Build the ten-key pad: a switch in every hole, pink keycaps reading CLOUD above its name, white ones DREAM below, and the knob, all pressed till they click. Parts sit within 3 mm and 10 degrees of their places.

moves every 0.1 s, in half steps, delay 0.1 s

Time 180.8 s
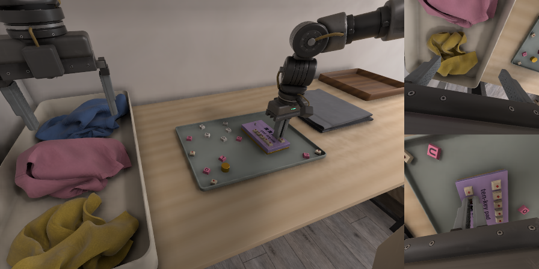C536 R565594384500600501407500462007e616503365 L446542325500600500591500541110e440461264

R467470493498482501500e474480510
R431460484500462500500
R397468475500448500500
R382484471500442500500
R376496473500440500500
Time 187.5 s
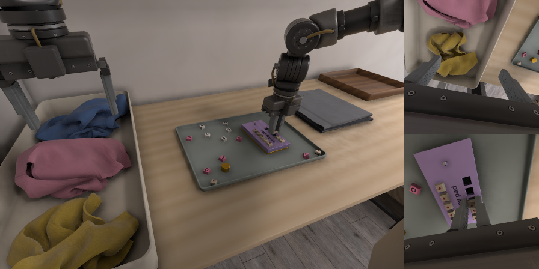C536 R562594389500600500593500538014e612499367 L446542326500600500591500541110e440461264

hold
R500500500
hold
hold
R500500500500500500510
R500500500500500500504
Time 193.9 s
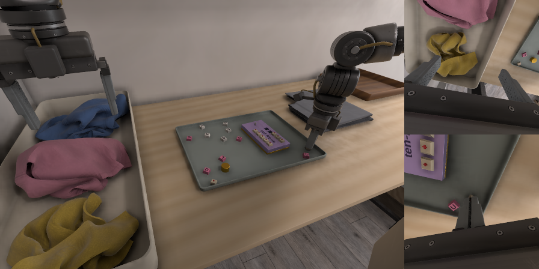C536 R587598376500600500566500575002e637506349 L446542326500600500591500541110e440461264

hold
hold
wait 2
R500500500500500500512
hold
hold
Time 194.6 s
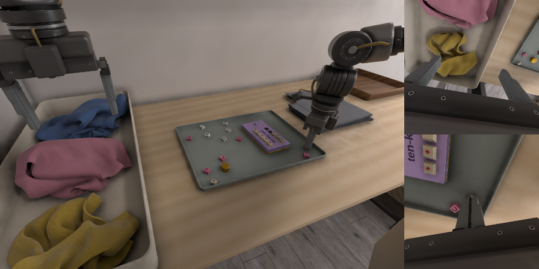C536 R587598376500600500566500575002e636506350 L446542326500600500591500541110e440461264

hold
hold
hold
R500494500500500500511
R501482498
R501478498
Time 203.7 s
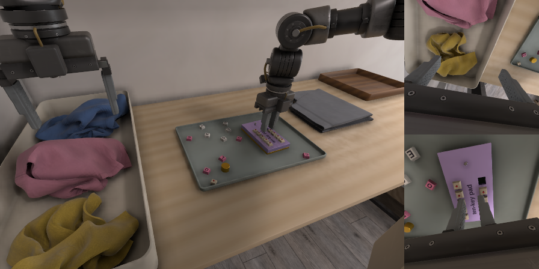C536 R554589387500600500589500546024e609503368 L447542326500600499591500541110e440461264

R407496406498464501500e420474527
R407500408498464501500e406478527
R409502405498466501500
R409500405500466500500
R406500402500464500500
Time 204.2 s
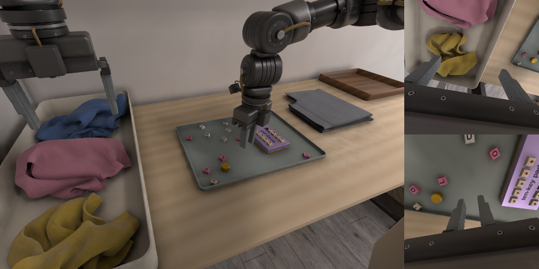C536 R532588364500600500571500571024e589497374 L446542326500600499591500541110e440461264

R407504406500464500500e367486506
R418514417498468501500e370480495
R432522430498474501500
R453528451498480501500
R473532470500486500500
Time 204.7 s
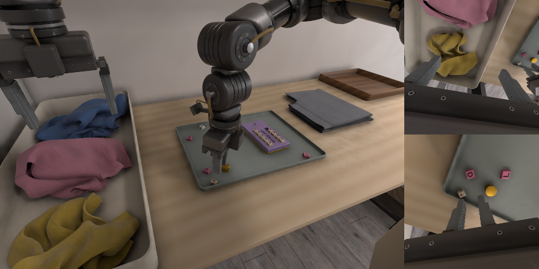C536 R511591343500600500549500587024e557494375 L446542326500600500591500541110e439461264

R489520489500492500500
hold
R500500500
hold
hold
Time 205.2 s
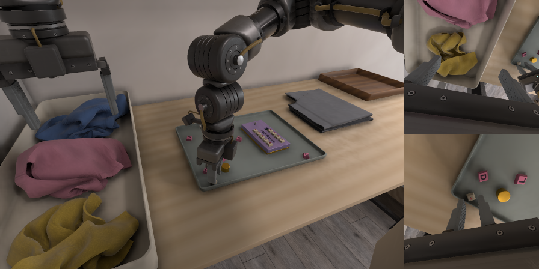C536 R509595340500600500544500590024e550498374 L446542326500600500591500541110e439461264

R500506500500486500500
R499510498500476500500
R499510498500480500500
R499508498
R500508500
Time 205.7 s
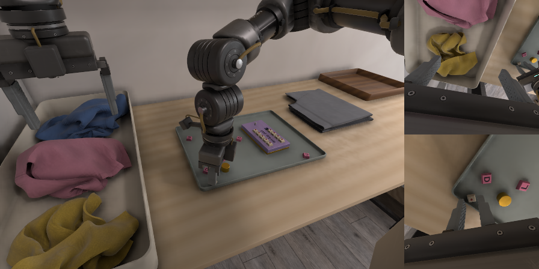C536 R509596340500600500534500594024e550499374 L446542326500600500591500541110e439461264

R500510500
R500508500
hold
hold
R500500500500500500476
hold
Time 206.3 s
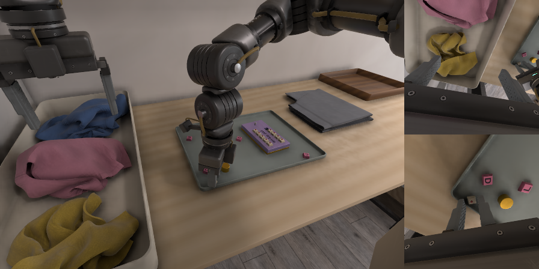C536 R509598340500600500534500594024e550501374 L446542326500600500591500541110e439461264

hold
hold
hold
hold
R500498515
R502498529
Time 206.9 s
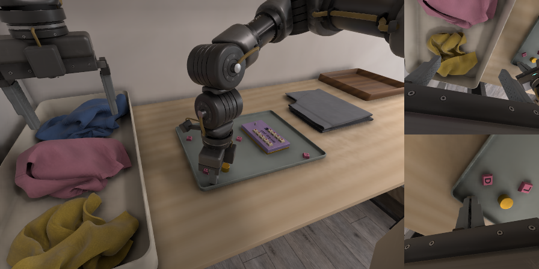C536 R509598340500600500534500594002e550501374 L446542326500600500591500541110e439461264

R503498539
R503498539
R501498539
R500500537
R500500537
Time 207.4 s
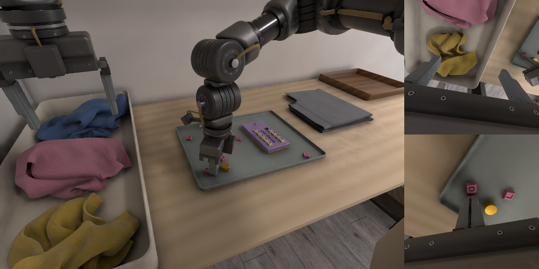C536 R509598349500600500534500594002e555500375 L446542326500600500591500541110e439461264

R502500537
R503500539
R502500535
R500500523
hold
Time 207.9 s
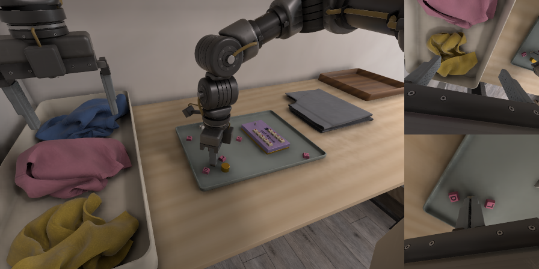C536 R510598358500600500534500594002e560500375 L446542326500600500591500541110e439461264

R500502500
hold
hold
hold
R500500500501500502512
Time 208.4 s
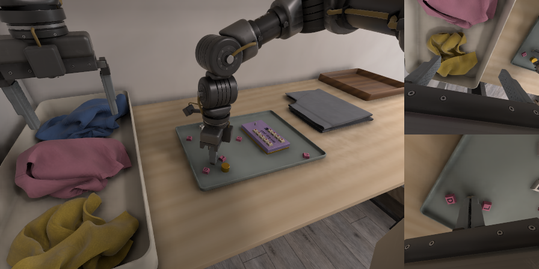C536 R510598359500600500534500594002e560500376 L446542326500600500591500541110e439461264

hold
R500500500500500500500
hold
hold
hold
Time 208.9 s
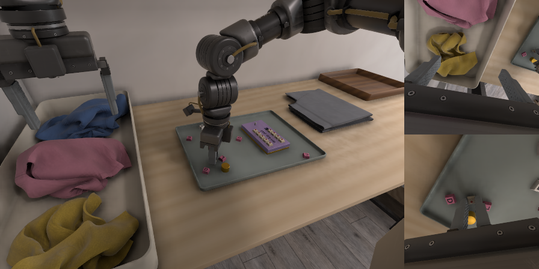C536 R510598359500600500534500594014e560500376 L446542326500600500591500541110e439461264

R499494498500500500511
R500484500
R498480501
R496484501
R494492502
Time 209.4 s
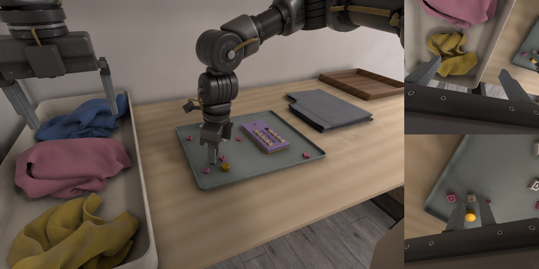C536 R509595359500600500534500594025e561499376 L446542326500600500591500541110e439461264

R496496501
hold
hold
R500504500500508500500e493496498
R499510502500516500500
R499516502
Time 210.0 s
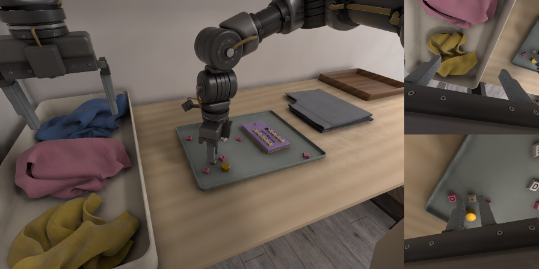C536 R509595360500600500535500594025e560498375 L446542326500600500591500541110e439461264

R498520501
R500522500
R500520500
R500514500
R499506498
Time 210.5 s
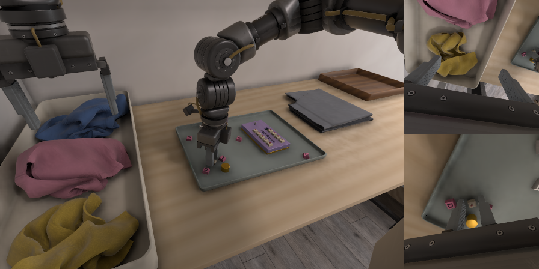C536 R508600360500600500540500592025e559500375 L446542326500600500591500541110e439461264

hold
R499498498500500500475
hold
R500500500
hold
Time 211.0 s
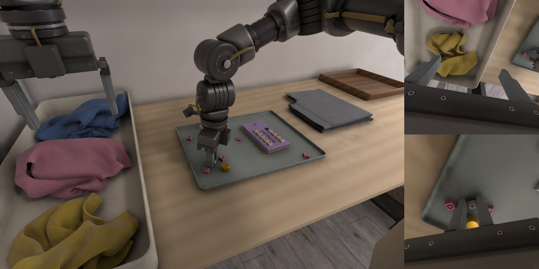C536 R508600360500600500540500592015e559501375 L446542326500600500591500541110e439461264

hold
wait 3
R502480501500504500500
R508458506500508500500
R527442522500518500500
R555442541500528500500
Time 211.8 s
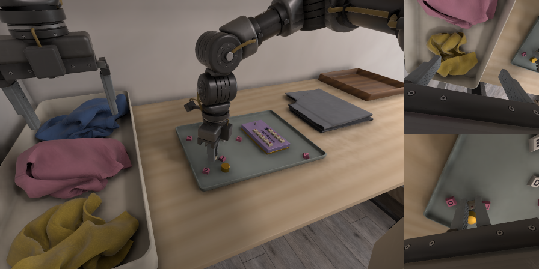C536 R509595361500600500544500590014e560499375 L446542326500600500591500541110e439461264

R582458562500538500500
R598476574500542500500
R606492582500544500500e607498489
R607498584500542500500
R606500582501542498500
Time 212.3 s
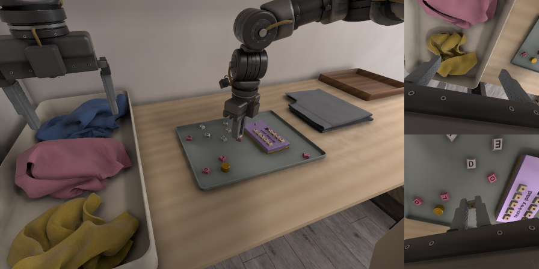C536 R531588378499600500571501570014e584495375 L446542326500600500591500541110e439461264

R603500579501542498500
R593504573502538499500
R582510564500534500500
R561518547500526500500
R540520530502518499500
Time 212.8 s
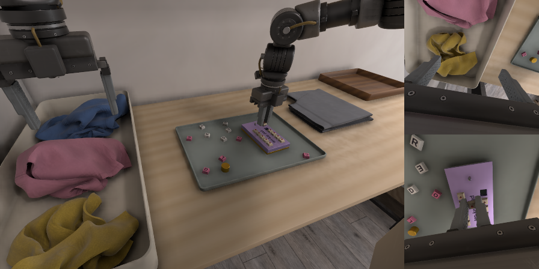C536 R555589396499600499590501543014e604498370 L446542326500600500591500541110e439461264

R519512515
R505504505
hold
R499500498500502500500
R500500500
hold
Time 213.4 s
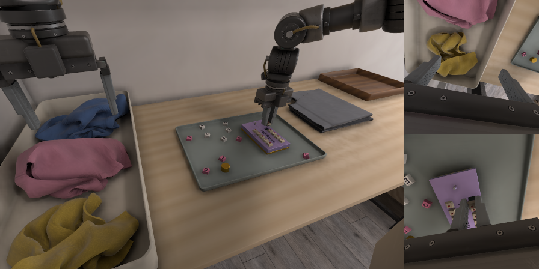C536 R559591399500600500593500538014e606499369 L446542326500600500591500541110e439461264

R498502501
R499506498
R499510498
R499514498
R500516500
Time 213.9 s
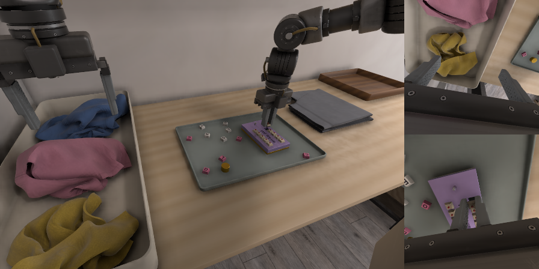C536 R559593399500600500593500537014e606500369 L446542326500600500591500541110e439461264

R500514500
R500510500
hold
hold
hold
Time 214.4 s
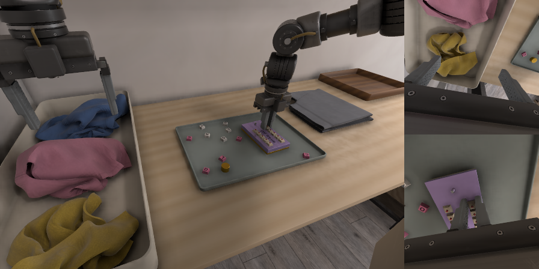C536 R559596399500600500593500537014e606501370 L446542326500600500591500541110e439461264

R500500500499500498510
R500500500499500498504
R500500500500500500500
hold
R499496498
R501486496
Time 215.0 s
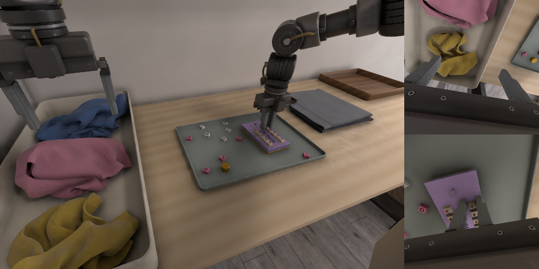C536 R559596399500600500593500537018e605501370 L446542326500600500591500541110e439461264

R501478496
R501482496
hold
hold
R500500500500500500490
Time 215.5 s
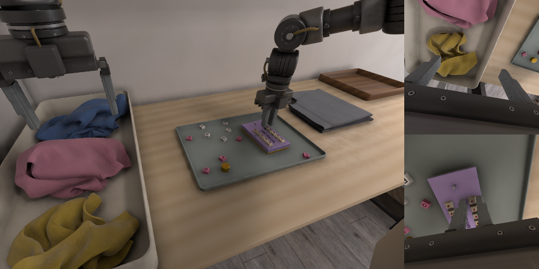C536 R559593398500600500593500537018e607500369 L446542326500600500591500541110e439461264

hold
hold
hold
R500500500
R500508500
R500518500e492498502
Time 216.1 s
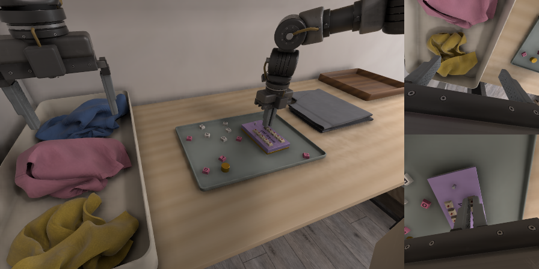C536 R559593398500600500593500537007e607500369 L446542326500600500591500541110e439461264

R500524500
R500526500
R500526500
hold
hold
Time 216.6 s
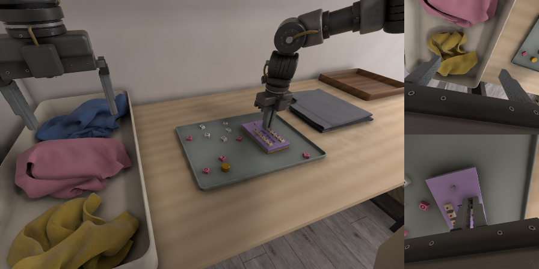C536 R559594398500600501593500537007e606500370 L446542325500600500591500541110e440461264

hold
hold
R500506500498500501521
R496488499498498501500
R468470497498484501500
R435458489500470500500
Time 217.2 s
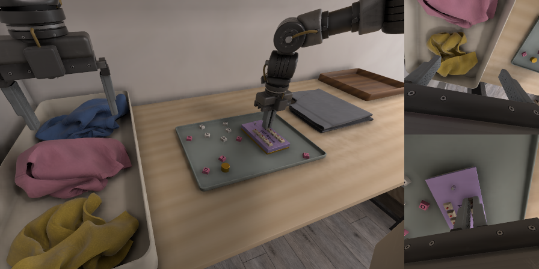C536 R558594398500600500593500538012e606500369 L446543326500600500591500541110e440461264

R402464484500458500500
R385480483500452500500
R377494485500450500500
R375500483500450500500e386484517
R379500482500450500500
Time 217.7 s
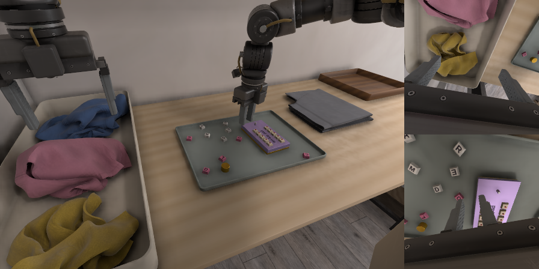C536 R535587395500600500574500567028e588495374 L446542326500600500591500541110e440461264

R378498480500450500500
R378500480500450500500
R379506482501450502500
R390516485501454502500
R409526488500460500500
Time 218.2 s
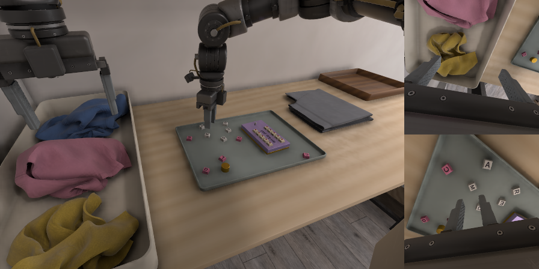C536 R505588390500600500539500592028e558494375 L446542326500600500591500541110e440461264

R439532490500470500500
R465532495501480502500
R487520499501490502500
hold
hold
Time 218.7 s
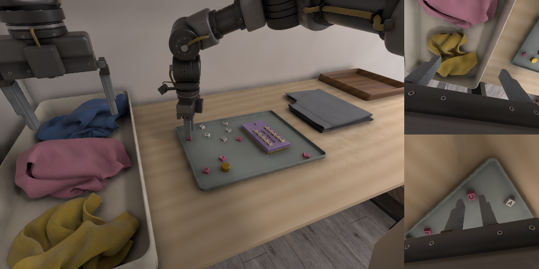C536 R490595389500600500516500599028e543498372 L446542326500600500591500541110e440461264

hold
hold
hold
R500516500500496500500
R499530498500494500500
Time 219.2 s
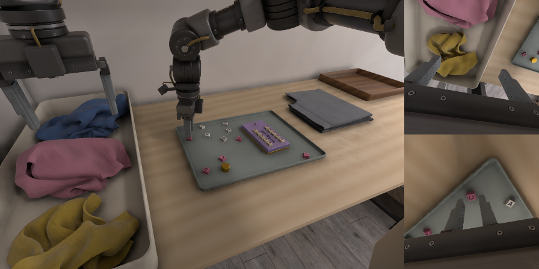C536 R490595389500600500515500599028e543498372 L446542326500600500591500541110e439461264

R499534498
R498524501
R500512500
hold
hold
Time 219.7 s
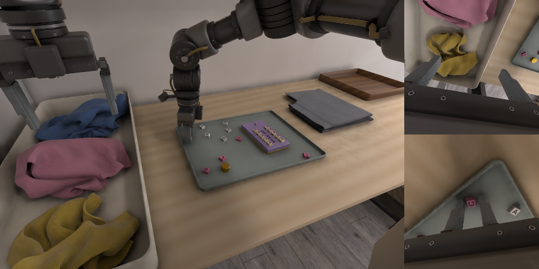C536 R490601389500600500513500599028e541502372 L446542326500600500591500541110e439461264

R500500500500500500472
hold
hold
hold
hold
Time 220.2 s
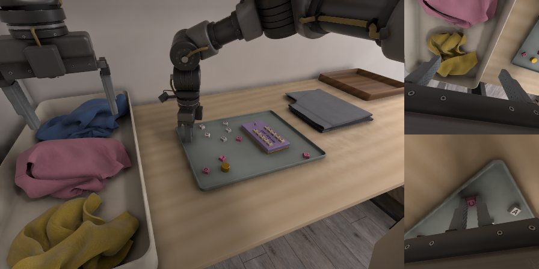C536 R490601389500600500513500599017e542502372 L446542326500600500591500541110e439461264

hold
R499482498500504500500
R506462498500508500500
R526444495500520500500e533458507
R551438490500532500500e560456512
R581448484500542500500
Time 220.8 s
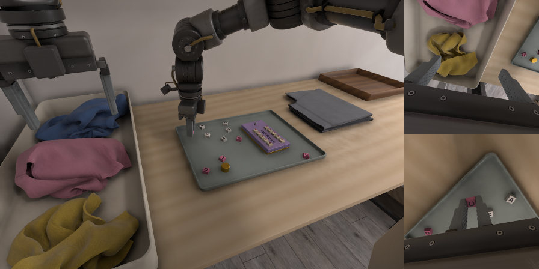C536 R493593388500600500522500597017e545497372 L446542326500600500591500541110e439461264

R602466478500548500500
R616484476499550498500
R618494475499550498500
R616500476498550501500
R616500476498550501500
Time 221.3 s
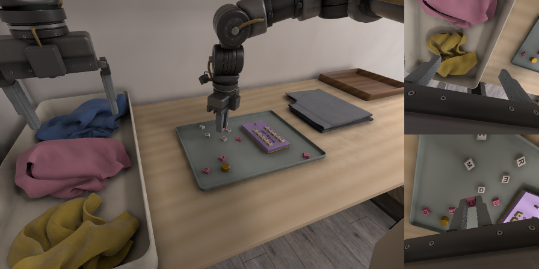C536 R519587382500600501560500580017e572493376 L446542326500600500591500541110e440461264

R618500475499550498500
R616500476499548498500e609508475
R604506477500544500500e602510471
R588510481500538500500
R565514486499530498500
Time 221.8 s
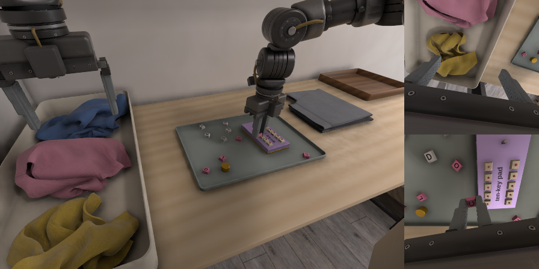C536 R547587377499600500587500549017e601496371 L446542326500600500591500541110e440461264

R543518490499522498500
R520512497
R508506498500504500500
R500500500
hold
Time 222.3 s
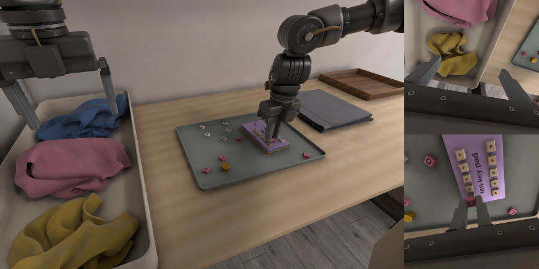C536 R555590375500600500593500537017e611499367 L446542326500600500591500541110e440461264

hold
R500504500
R499508498
R499514498
R500516500
R502516499
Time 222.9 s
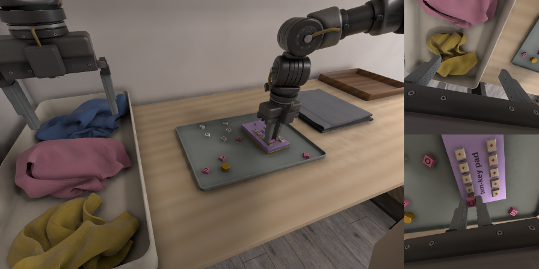C536 R555592375500600500593500538017e610500368 L446542326500600500591500541110e440461264

R500516500
R500518500
R500524500
hold
R500522500
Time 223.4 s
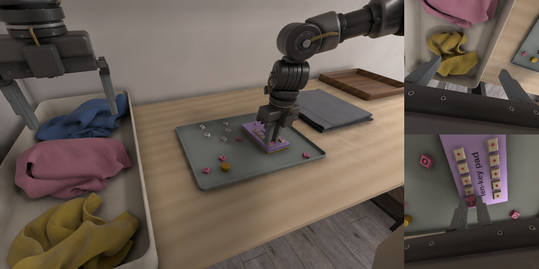C536 R555594375500600501593499538017e610501368 L446542326500600500591500541110e440461264

hold
hold
hold
R502508499
R502502499498500501510
R500500500
